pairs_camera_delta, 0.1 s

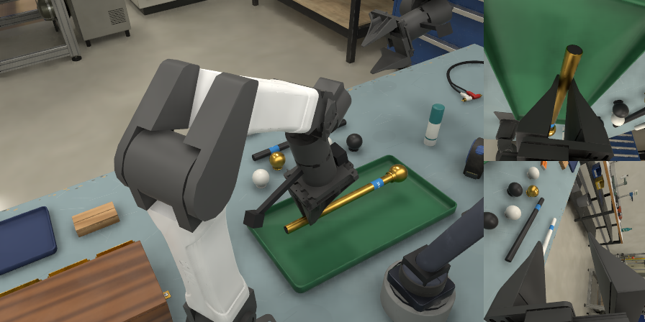R 267 -214 901, -88 47 5, -44 -76 -48, 60. L 116 97 761, 32 60 73, -48 -56 68, 15. Camera 614, -7 -77 -63

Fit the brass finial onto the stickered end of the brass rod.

R: position x=+0 y=+0 z=+0 rotation rx=+0.0 ry=-0.1 rz=-0.1 | L: position x=+2 y=+17 z=+10 rotation rx=-1.0 ry=-0.1 rz=+1.4 grip=-10
